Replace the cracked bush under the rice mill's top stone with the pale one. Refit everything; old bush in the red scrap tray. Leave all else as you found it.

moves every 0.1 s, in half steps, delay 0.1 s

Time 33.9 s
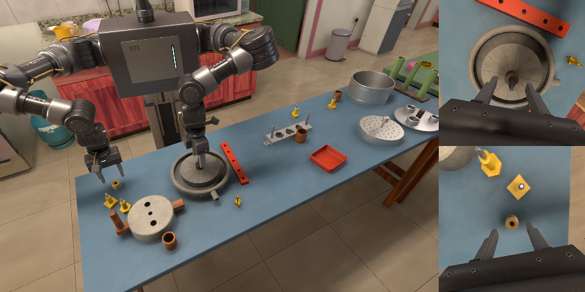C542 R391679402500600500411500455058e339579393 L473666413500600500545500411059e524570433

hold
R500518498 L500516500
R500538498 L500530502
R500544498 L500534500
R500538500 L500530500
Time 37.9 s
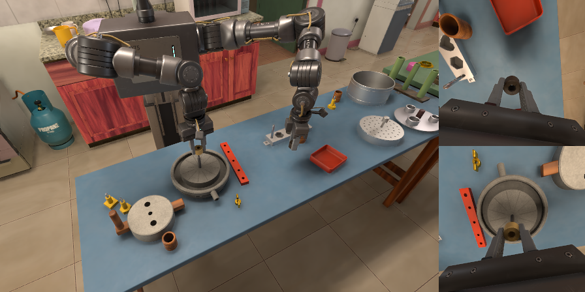C542 R474656413500600500411500455030e416565410 L569663428500600501492501400031e575572484

R498504500 L605510515498518498500e511518519
L605512515500518500500
L603516517500516500500
L595524515500516498500
L585536512500516498500e499542482
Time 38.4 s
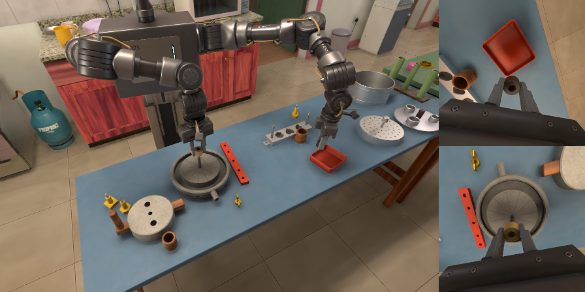C542 R473656413500600500411500455030e416565409 L598668432499600501476500403031e576577485

L556540507498514498500
L530540505500510498500
L510530500
L500520498
L498508498
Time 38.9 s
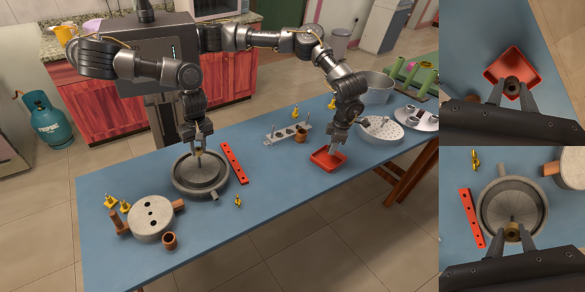C542 R473656413500600500411500455030e416565409 L606677433500600501469501405031e576585482

hold
hold
R500512502 L500514500
R498524502 L498528500
R500530500 L498536500
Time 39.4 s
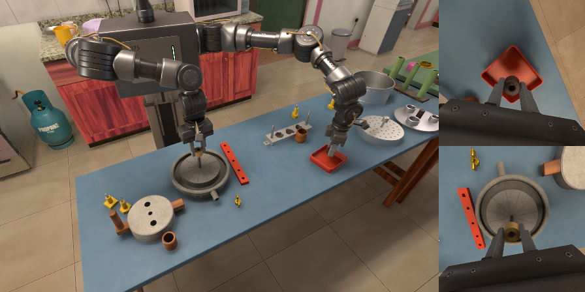C542 R473660413500600500411500455030e416567409 L606681433500600501469501405031e576587481

R500530500 L500538500
R500534500 L500534500
R498538500 L500526500
R500552502 L500520500
R500560502 L500516498
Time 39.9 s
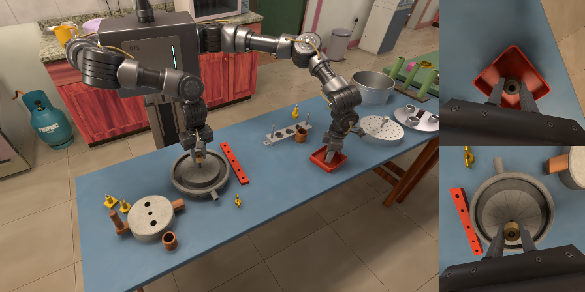C542 R473667413500600499411500455030e417573408 L606688434500600501469501405031e575592479

R500554502
R500542502
R500534502
R500528502
R500520502
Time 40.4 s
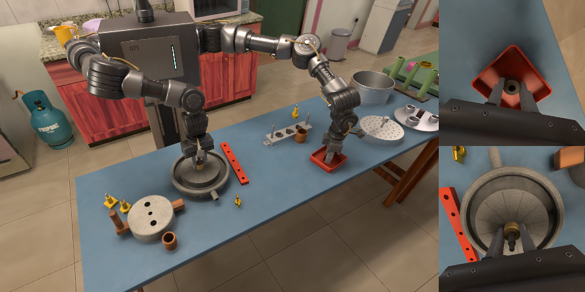C542 R473675413500600499411500455030e418579408 L606689433500600500469500405031e575592479

hold
hold
R500510502
R500504502502500500523 L500518500500500502516
R500502502
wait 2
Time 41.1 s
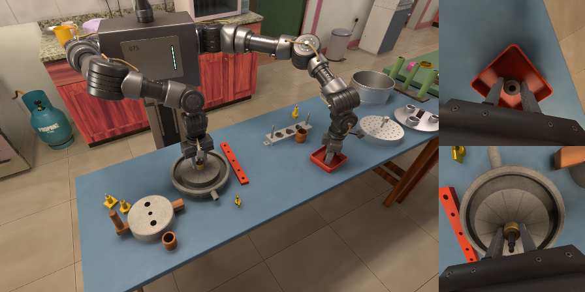C542 R473675413500600500411500455046e418579408 L606690433500600500469500405047e575593479

L502502500
L500502500500500500496
R502500498
hold
hold
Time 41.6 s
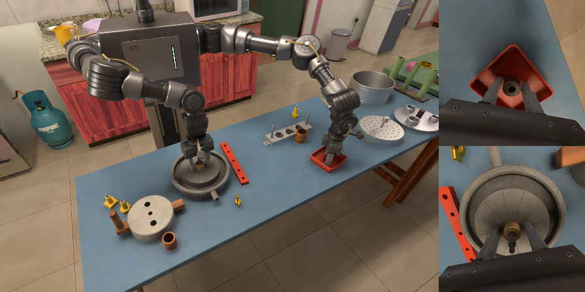C542 R473675413500600500411500455053e418579408 L606690433500600500469500405043e575593479

R500480500 L500482500500500500503
R500456500 L498458500e505484514
R498432500 L484434495500496500500
R494420498 L466424490500490500510
R481418483 L441432477500488500500
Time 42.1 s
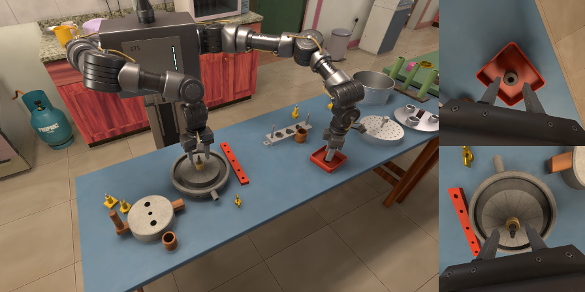C542 R473662413500600500411500455053e416570408 L603678432500600500473500404056e577587483

R462428466 L420452468500488500500
R445444445 L408468461502486500500
R435464433 L406480461502486500500e489474479
R429478428 L404488461500486502500e485476471
R427486428 L404490463500486502500e484486467
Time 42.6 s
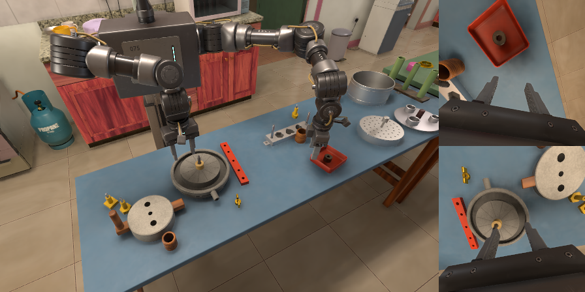C542 R459648398501600500411501455053e400560402 L579669422500600500485500401056e575580480

R426490426 L402492463500486502500e478484459
R428494426 L404494461500486500500e472482453
R426496426 L402492461500486500500
R426496426 L404494463500488502500
R426496426 L404494463500488502500e463488446
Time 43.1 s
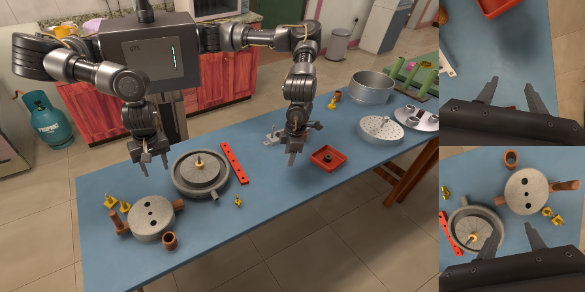C542 R438646378501600500411501455053e382559397 L552667412500600500498500400056e567578467

R427496428 L406492463500486500500e453480440
R428498426 L404492461500486500500e451484441
R428502426 L402492461500486502500e449492443
R431512430 L404492461500486502500
R439522439 L406494463500488500500
